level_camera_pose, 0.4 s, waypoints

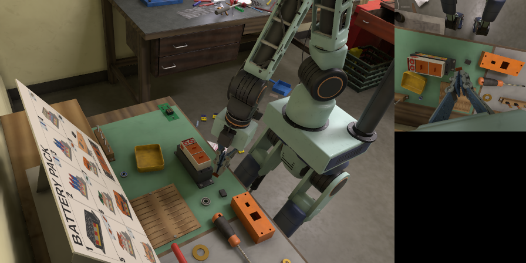R 138 680 610, -8 100 2, 83 8 -56, 1. Base. Camera 795, 7 67 74, 99 -11 0
R534670402492600502583508444001 B500500500

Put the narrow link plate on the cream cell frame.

R521665423491599506564510424000
